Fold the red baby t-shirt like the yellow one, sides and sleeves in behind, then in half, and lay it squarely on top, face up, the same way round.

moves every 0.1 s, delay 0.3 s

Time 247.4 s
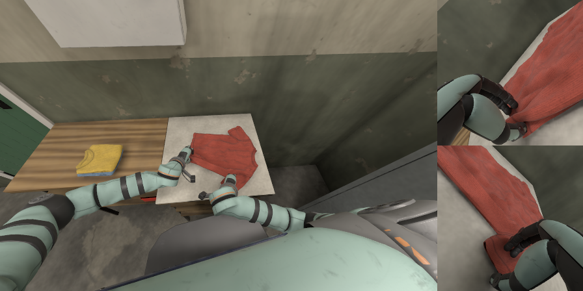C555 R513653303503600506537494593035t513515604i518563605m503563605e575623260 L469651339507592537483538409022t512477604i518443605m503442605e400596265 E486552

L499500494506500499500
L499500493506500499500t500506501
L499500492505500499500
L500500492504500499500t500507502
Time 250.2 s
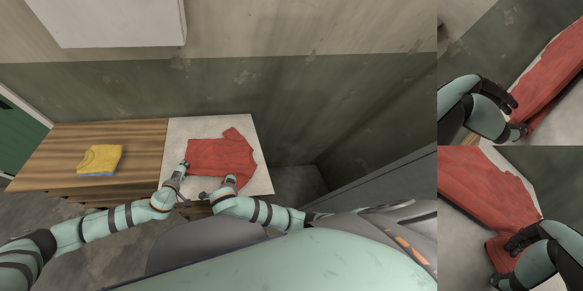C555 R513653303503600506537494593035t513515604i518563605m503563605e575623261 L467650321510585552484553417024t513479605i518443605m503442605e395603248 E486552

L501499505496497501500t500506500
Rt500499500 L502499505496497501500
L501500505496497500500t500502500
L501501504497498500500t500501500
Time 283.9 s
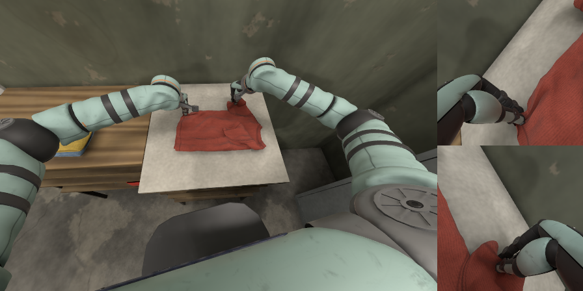C562 R523611362501600497459503591000t513532606i518543606m502538605e596573304 L471615349500600497498497400000t515466606i520456606m507459606e410564283 E486552

R499488487499510500500 L499493495
R499489486499511499500 L499493494499500500500
R499490485499510499500 L500494494
R498491484499510500500 L500495494499500500500
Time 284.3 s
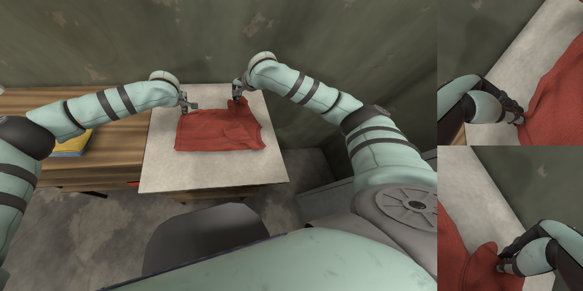C562 R523606358501600496469504595000t513532606i518543606m502538605e596570305 L471613348500600496498496400000t515466606i520456606m507459606e409562283 E486552

R498493484498509500500 L500495493499500500500
R498495485498507500500 L500495493499500500500
R499495488499506499500 L499496494
R500496490500505499500e496501502 L499497496499500500500
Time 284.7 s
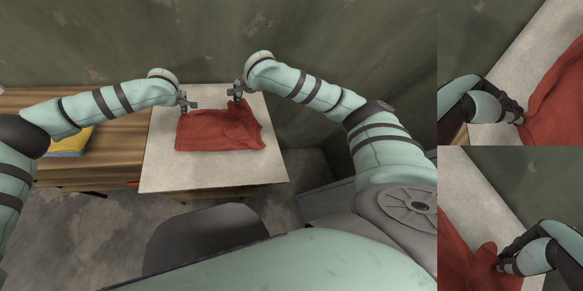C562 R522602352501600495485505599000t513532606i518543606m502538605e596568306 L471611346500600494498494400000t515466606i520456606m507459606e408561283 E486552

R499497494500503500500
L500498498
hold
hold
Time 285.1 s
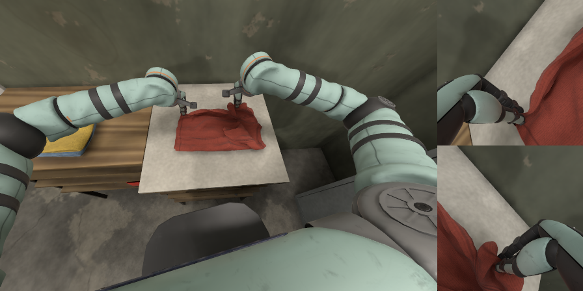C562 R522601347501600493493507600000t513532606i518543606m502538605e595567307 L471610344500600493498493400000t515466606i520456606m507459606e408560283 E486552

hold
hold
R500499498
hold
R499498498
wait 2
R500499495500501500500 L499499497
R500499491499503500500 L499499496
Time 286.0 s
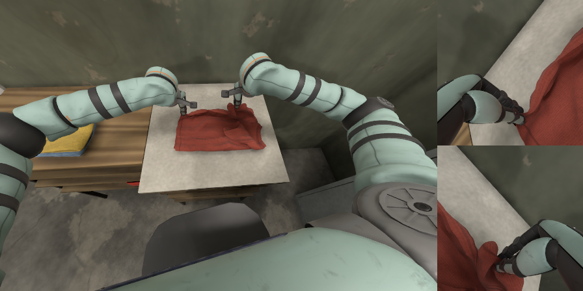C562 R522601347500600493493507600000t513532606i518543606m502538605e595567307 L471609344500600493498493400000t515466606i520456606m507459606e408560283 E486552

R500499488499504500500 L499499495499500500500
R499499487499505500500 L499499494
R499500485499506500500 L499500493499500500500
R499502483498507500500 L499501492498500500500
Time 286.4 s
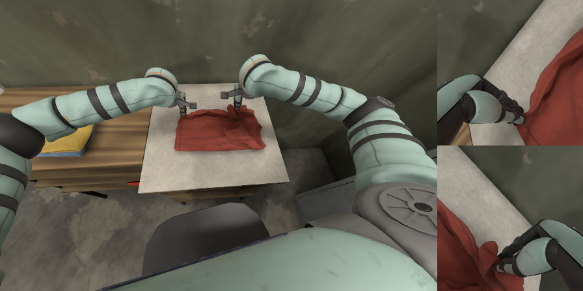C562 R522601344500600492497508600000t513532606i518543606m502538605e595567307 L471610343500600492498492400000t515466606i520456606m507459606e407560282 E486552

R499503483498507500500 L499501492
R500504483499507500500 L499501493499500500500
R500505484499507500500 L499501493498500500500
R499506485498506500500 L499501492
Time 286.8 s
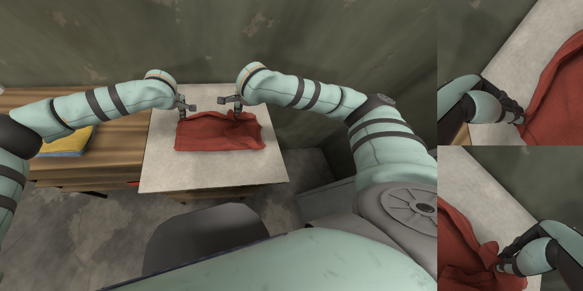C562 R522603337499600490507510599000t513532606i518543606m502538605e594565308 L471610340500600490498490400000t515466606i520456606m507459606e406560282 E486552

R499507486498506500500 L499502493499500500500
R499508487498505500500 L499503494499500500500
R499509489498504500500 L500503494499500500500
R499508491499504500500 L500502495499500500500
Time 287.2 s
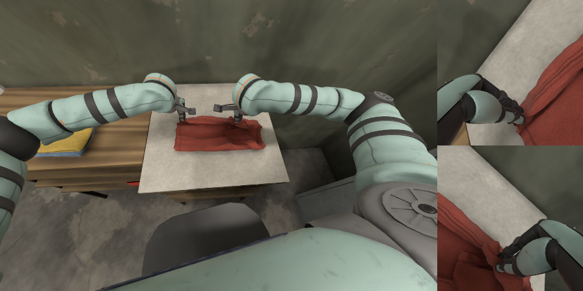C562 R522606331498599488517512598000t513532606i518543606m502538605e593565308 L470612337500599488498488401000t515466606i520456606m507459606e405561281 E486552

R500506493499504500500 L500501496
R500505494499503500500 L500501497499500500500
hold
L500499498
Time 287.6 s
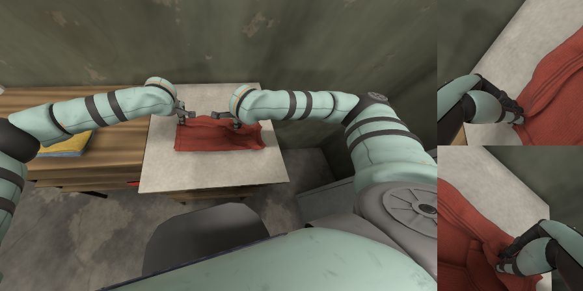C562 R521610327497599486523514596000t513532606i518543606m502538605e592566309 L470613335500599487498487401000t515466606i520456606m507459606e405561281 E486552

hold
hold
hold
hold
hold
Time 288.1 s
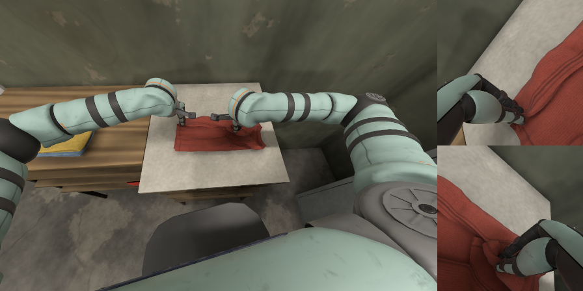C562 R521611326497599486524514596000t513532606i518543606m502538605e592566309 L470614335499599486498486401000t515466606i520456606m507459606e405561281 E486552

R499501498 L500500499
R499503497 L500501498499500500500
R500503497499500500500 L499501498
R500502498 L499501498499500500500
hold
R500499498
hold
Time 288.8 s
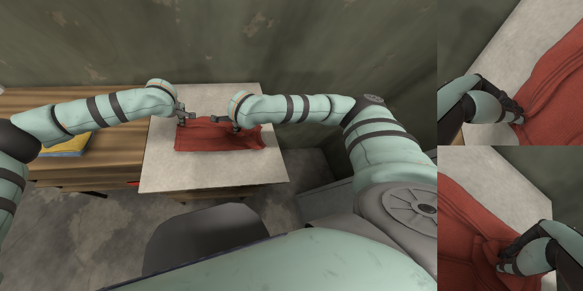C562 R521613326497599485524515596000t513532606i518543606m502538605e592568308 L470615335499599485498485401000t515466606i520456606m507459606e405562280 E486552

hold
R499498498m502494496 L500499497t500473489i496517492e500497501
R499498496499500500500t501515494i499493497m501501499 L500498496t499484494i497508496m497501497
R499498495499499501500t500495499i500510501m500515501 L501497495499500500500t498505499i499492500m497487500
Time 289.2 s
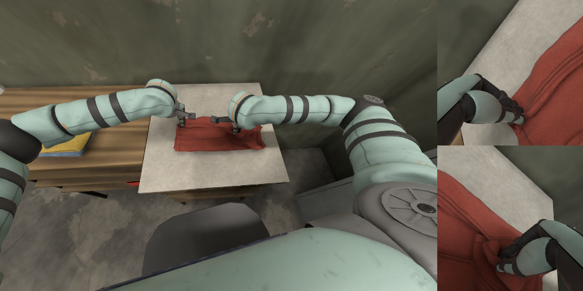C562 R521613326497599485524515596000t513532606i518543606m502538605e592568308 L470615335499599484498484401000t515466606i520456606m507459606e405562281 E486552

R499498496t499481499i500522500m500526502 L501498495t498517499i499481499m498476499
R499498496t499478499i499521500m501522500 L500498495t499524498i499479499m499478500
R499498495499499500500i499516499m501516499e498503499 L500498496t499521499m500484499
R498497495t500492499e498504499 L500498496499500499500t500511499i499493499m500494499
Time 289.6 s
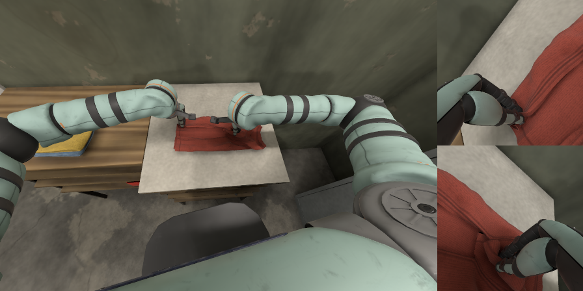C562 R521613324496599484523516596002t513532605i518547606m502546606e592568308 L470615333499599484498484401001t514466605i518452606m504453605e405561281 E486552

R498498495t500498500i500502499 L500498495m500498500
R499498495499500500500 L500498495499500500500
R499498496499499500500 L500498495
R499498496 L501498495
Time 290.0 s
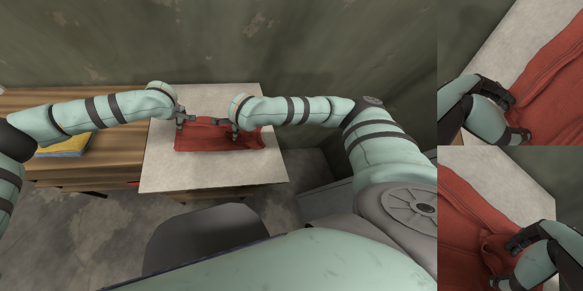C562 R521613323496598483522517596041t512512604i517566606m503566605e592569308 L470615332500598483498483402041t513488604i517433605m504434605e404561280 E486552

R499498495 L500498496
R499498495499499500500 L500497496499500500500
R499498496 L500498495
R499498497
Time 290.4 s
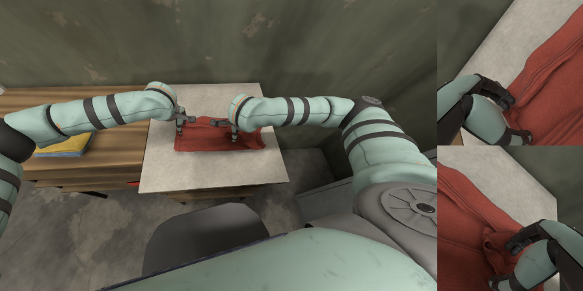C562 R520613321496598482522518596042t512512605i518566605m503567605e592568308 L471615330500598482498482402042t513488604i517433605m504434605e403560280 E486552

hold
R500498499 L500498499
hold
hold
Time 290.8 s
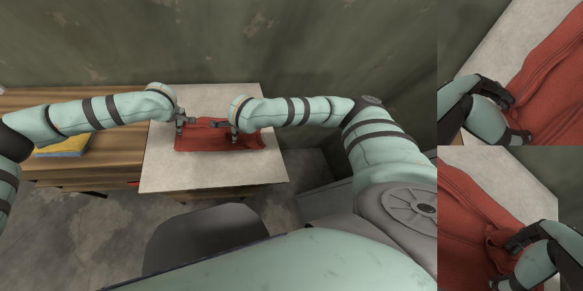C562 R520612320496598481521519596042t512512605i518566605m503567605e591568308 L471615329500598481498481402042t513488604i517433605m504434605e403560280 E486552

hold
R499498496 L500499497
R499498493500499500500 L499499494
R499499490500498500500 L499498493
R499499489500497500500 L500498492
R499498489500497500500 L500498491
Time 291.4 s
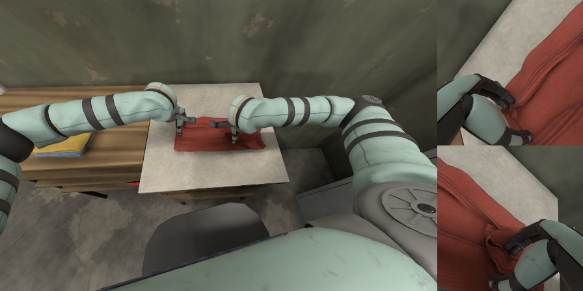C562 R520612319496598481520519596042t512512605i518566605m503567605e591568309 L471615328500598481498481402042t513488604i517433605m504434605e403560280 E486552

R500498489500497500500 L499498491
R500497490500496500500 L500497491
R501496492501494500500 L501496492501501500500
R502492494501492500500 L502493493501502500500
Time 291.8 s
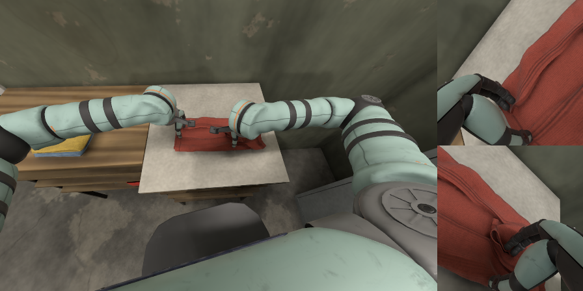C562 R520612315497598481516519597042t512512605i518566605m503567605e591568309 L471614325500598481498481402042t513488604i517433605m504434605e402560279 E486552

R502488496501491500500 L502489494501502500500
R502485497502491500500 L502486495501502500500
R503484498502492500500 L501485495501502500500
R503486499501493500500 L501487496501502500500
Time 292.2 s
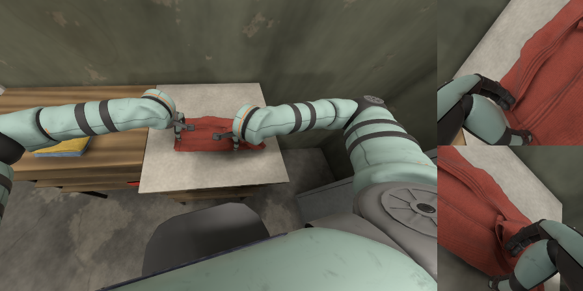C562 R520610312499598482506518598042t512512605i518566605m503567605e594567308 L471612322500598482496482402042t513488604i517433605m504434605e401558279 E486552

R502489499501495500500e504499498 L501489498501501500500
R501493499e501501499
hold
hold
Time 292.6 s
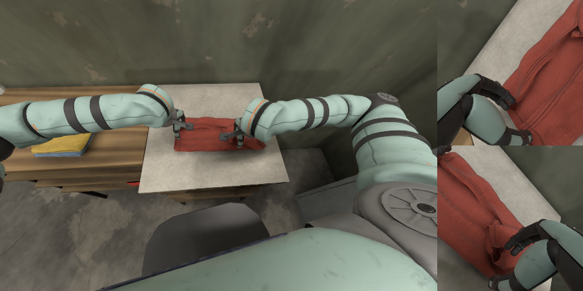C562 R522604312501599484495516599042t512512605i518566605m503567605e596564307 L472607321499599484493484402042t513488604i517433605m504434605e400555279 E486552

hold
R501498501500497500500 L503497497501502500500
R504497504500494500500 L506496496501505500500
R506497506501493500500 L508495496500506500500
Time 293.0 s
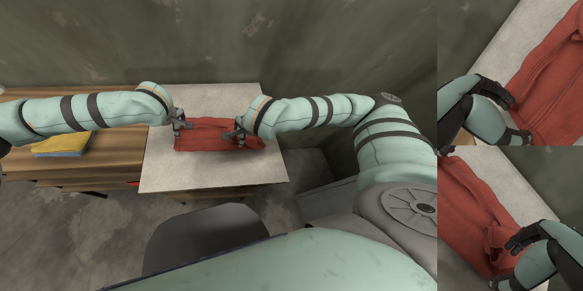C562 R522603312501599485494515599042t512512605i518566605m503567605e597564307 L472606321499599484493484401042t513488604i517433605m504434605e400555279 E486552

R506497508501492501500 L509495496500507500500
R507496509501491501500 L510495496501508499500
R508496509502490501500 L512495496501508499500
R508496510502489501500 L513495495501509500500
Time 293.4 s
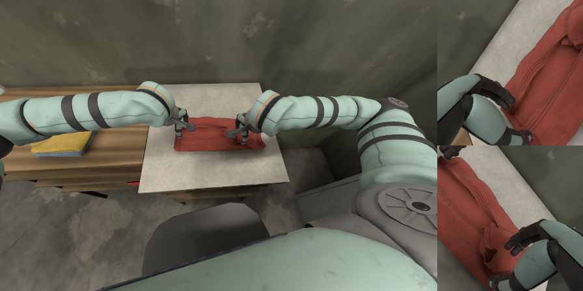C562 R524603315502599485483515597042t512512605i518566605m503567605e601566303 L475605319498599485484485402042t513488604i517433605m504434605e401555280 E486552

R509497512502487501500 L515495494501511500500
R509497512502486501500 L516495495501512499500
R509497512502486501500e513504485 L518495495501512499500
R510497512502485501500e512504485 L519495494501512499500
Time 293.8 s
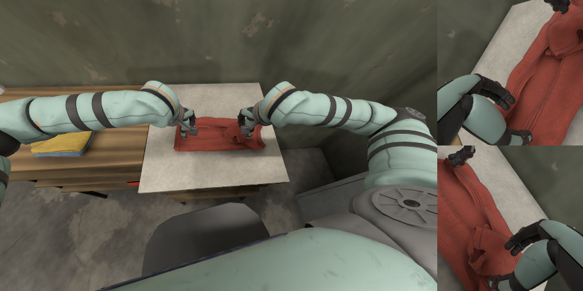C562 R528602321503599488466512593042t512512605i518566605m503567605e609567297 L481603318496599487470486406042t513488604i517433605m504434605e403555281 E486552

R510498512503484501500 L520495494502513499500
R510498511503484501500 L521496495502514499500
R509498510503483501500 L523497495501514499500
R509498510503482501500 L523497494501515499500
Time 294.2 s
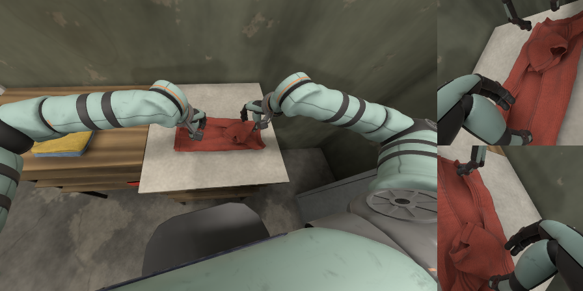C562 R532601327503600492446509583042t512512605i518566605m503567605e614567290 L490602316495599490452489413042t513488604i517433605m504434605e407557284 E486552

R508498509502482501500 L524497495501515499500
R507498507502483501500 L525498495501515499500
R507499506502485501500 L525499495501515499500
R507499506502486501500 L525499496501515499500
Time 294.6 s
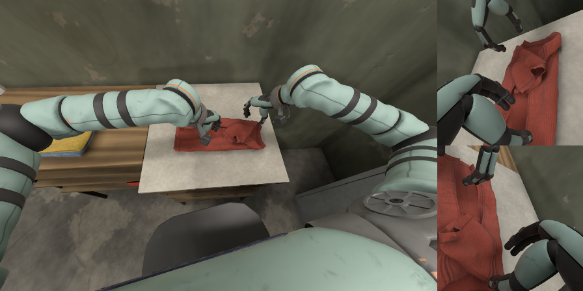C562 R537601332503600496425505566042t512512605i518566605m503567605e618567285 L500601314494600492434490426042t513488604i517433605m504434605e414558286 E486552

R506500505501487501500e499508498 L526500496501516498500
R506501504501488502500 L527501496501516498500
R505502504501488502500 L526502497500515499500
R505502504501488501500 L526502497500515499500
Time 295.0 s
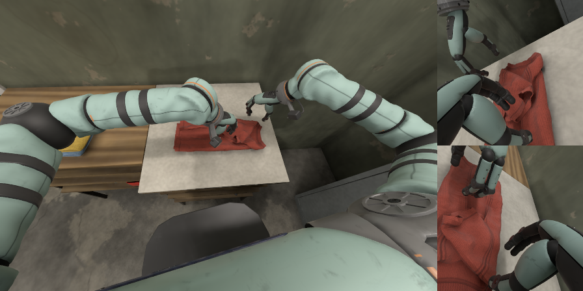C562 R540601335501600499412502548042t512512605i518566605m503567605e619568284 L512601313494600495418492444042t513488604i517433605m504434605e423560289 E486552

R505503504501489501500 L526502497501515499500
R504503503500489501500 L525503498501514499500
R503503502500490501500 L524503498501513499500
R502503501501491501500 L523503498501512498500
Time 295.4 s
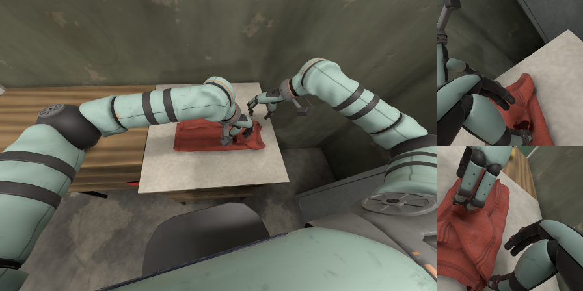C562 R542603337499600500405499531042t512512605i518566605m503567605e618571283 L524603312494600497407493465042t513488604i517433605m504434605e433563290 E486552

R502503501501491501500 L522503498500511498500
R502503500500491500500 L520503498500510499500
R501503500500493500500 L518503499501510499500
R501502500501494501500 L516503499501509499500
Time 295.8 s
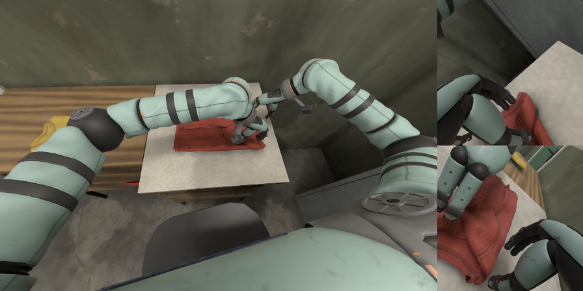C562 R544605338497600500401497516042t512512605i518566605m503567605e616573284 L535605312495600498402495483042t513488604i517433605m504434605e444565290 E486552

R500502499501494501500 L514503499501507500500
R500502499500495500500 L512502498500506500500
R500501499500496500500 L510501498500505499500
L505500499
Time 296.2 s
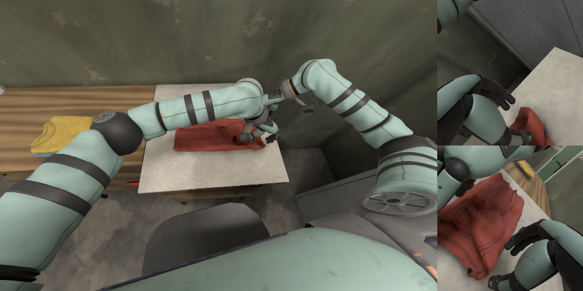C562 R544607339496600500400496506042t512512605i518566605m503567605e615574285 L543607312495600500400495497042t513488604i517433605m504434605e453566289 E486552

L501499499
hold
hold
R500501498t500503500i500499500m500499500 L500500499t500498500e502495501
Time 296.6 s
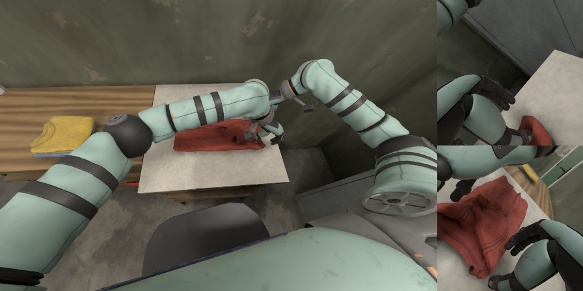C562 R544608339495600500400496502042t512512605i518566605m503567605e614575285 L546608312496600500400496502042t513488604i517433605m504434605e456567288 E486552

R501503498t501509499i500495500m500497499 L501502499t500492500i500504500m500502500e503493502
R501504497t500504500i500498500m500499500 L501504499t500498500i500502500e504496501
R500506497t501509498i500494499m500496499 L501506499500501501500t500495500i500503500e504498500
R500507497500500501500t500497500i500501500m500499500 L501508499t500502500i500500501e505498500
R500508497 L501508499e503499499
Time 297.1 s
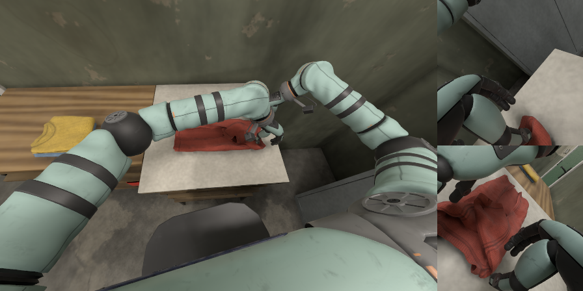C562 R545610338496600500400496502034t513518604i517563605m503565605e615576284 L546610312496600500400496501036t513484604i517436605m504435605e457565289 E486552

R500508498 L500508498e502500499
R499508499 L499508498e502500499
R499508499 L499507499e502500499
R499507499 L499507499e502500499
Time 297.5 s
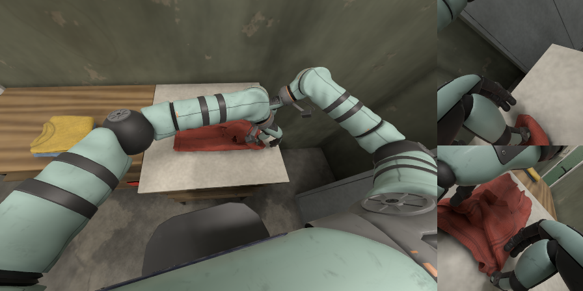C562 R545614338495600500400495503035t513516604i518564605m503564605e614578283 L547614312495600499400495502037t513485604i517435606m504436605e458564289 E486552

R499505499 L499506499e502499500
R500503498 L499503499e502498500
R500501498 L499501499
hold
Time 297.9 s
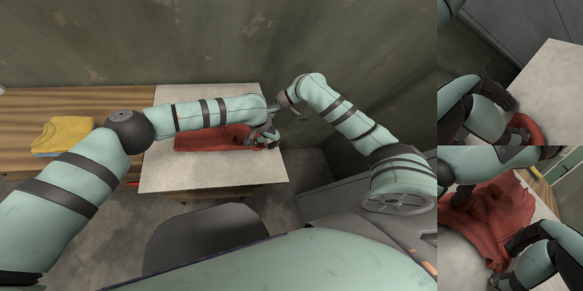C562 R545618338495600500400495502036t513515604i518564605m503564605e614581282 L547618312495600500400495502037t513486604i517435606m504436605e458563289 E486552

hold
R498499500t500505500i500496500m500496500 L498500499t500496500i500507499m500505500
L497500499e499496501
R498499499i500496500m500496500 L497500499t500496500m500505500e499493502
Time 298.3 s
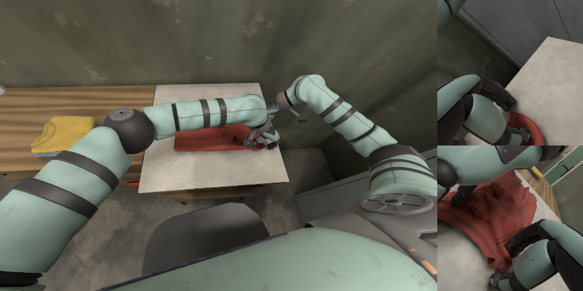C562 R545618338495600500400495503036t513515604i517564605m503564605e614581282 L547618312495600500400495502038t513486604i517435606m504436605e458563289 E486552

R498499499t500504500i500496500m500496500 L497500499t500496500i500504500m500505500e498495501
R498499499i500496500m500496500 L496500499i500504500m500505500
R498499499t500503500i500496500m500496500 L496500499t500497500m500505500
R497499499t500503500i500496500m500496500 L497500499t500497500i500504500m500505500
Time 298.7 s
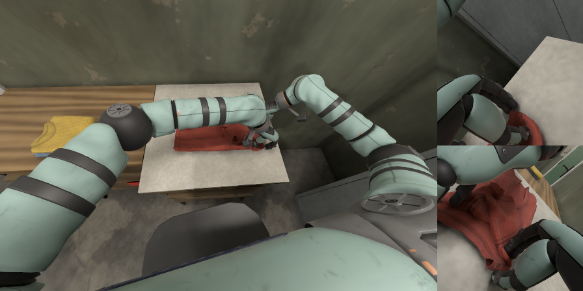C562 R544618338494600500400494502027t513520604i517560605m503559605e613581283 L546618312495600500400495502028t513482604i517442605m504441605e458560290 E486552

R497499499t500503500i500496500m500496500 L497500499i500504500m500505500
R498499499t500504500i500496500m500496500 L496500499t500497500i500504500m500505500
R498499499t500504500i500495500m500496500 L496500499i500504500m500505500
R497499499t500504500i500495500m500496500 L496500499t499498501i500504500m500505500
